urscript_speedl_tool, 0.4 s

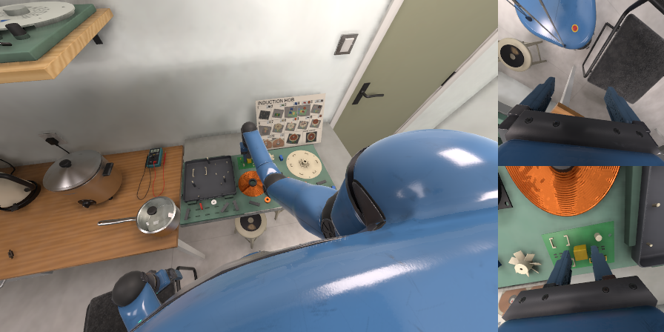R 1 768 586, 0 100 -1, -99 0 -15, 38. L -307 759 -14, 0 100 0, -79 0 -62, 94. Base. Camera 1620, 0 82 57, 100 0 0

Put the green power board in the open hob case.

speedl(in_tool([-0.001, 0.001, 0.026, 0.00, 0.00, 0.00]), a=5) # right
rq_move(255) # right
speedl(in_tool([0.000, 0.000, 0.000, 0.00, 0.00, 0.00]), a=5) # left
rq_move(0) # left
set_base([0.000, 0.000, 0.000])
